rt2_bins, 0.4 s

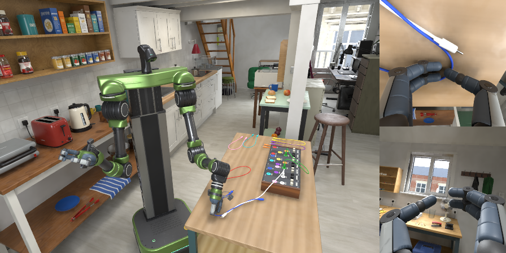R 501 -468 450, 69 -52 51, -68 -70 22, 21, tips 0 -19 129, 12 18 131, -12 18 131. L 605 125 1, 3 -3 -100, 65 -76 4, 4, tips 0 11 129, 12 -10 131, -12 -10 131. Base. Camera 1390 -337 877, -84 37 -39, 42 91 -5

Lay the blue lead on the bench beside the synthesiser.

0 128 128 128 128 128 128 213 128 128 128 128 128 128 128 128 128 152 128 128 128 128 128 247 128 128 128 128 128 128 128 128 128 128 128 128
